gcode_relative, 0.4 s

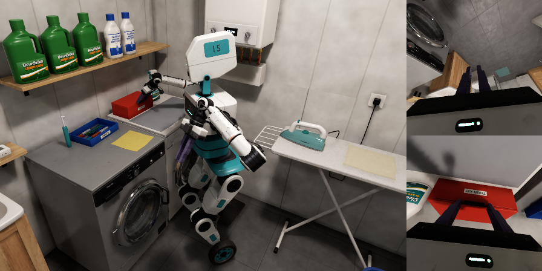R 291 -674 108, 38 -49 -79, 79 62 0, 80. L 324 333 246, 49 13 -86, -26 97 0, 18. Base. Camera 629 1261 939, -35 -79 -51, -92 39 3

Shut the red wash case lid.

T1 G91 G1 X-13.1 Y16.3 Z39.6 A2.6 B2.3 C0.0 S79.9
